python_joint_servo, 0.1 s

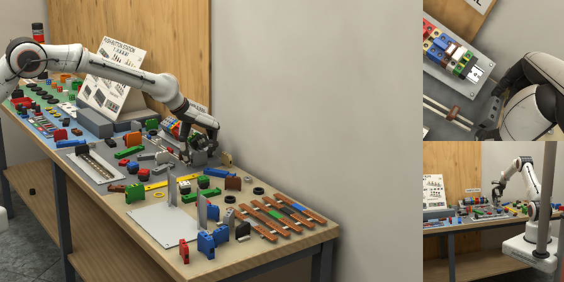R joints 32 41 72 2 35 -25, 752 -375 821, 0 0 -100, 92 -39 0, 44, tips 21 22 177, 22 112 178, 9 62 106, -14 57 94, -31 56 85. Torso joints 379. Base. Camera -709 -1437 1532, 77 53 -34, 57 -82 0
arm.servo_j([0.550, 0.721, 1.257, 0.026, 0.610, -0.430])
arm.gripper.move(0.044)
arm.move_thumb(0.021, 0.022, 0.177)
arm.move_index(0.022, 0.112, 0.178)
arm.move_middle(0.009, 0.062, 0.106)
arm.move_ring(-0.014, 0.057, 0.094)
arm.move_little(-0.031, 0.056, 0.085)
torso.move(0.379)
base.move(0.000, 0.000, 0.000)

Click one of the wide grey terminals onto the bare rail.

arm.gripper.move(0.036)
arm.move_thumb(0.021, 0.027, 0.177)
arm.move_index(0.022, 0.107, 0.178)
arm.move_little(-0.030, 0.056, 0.085)
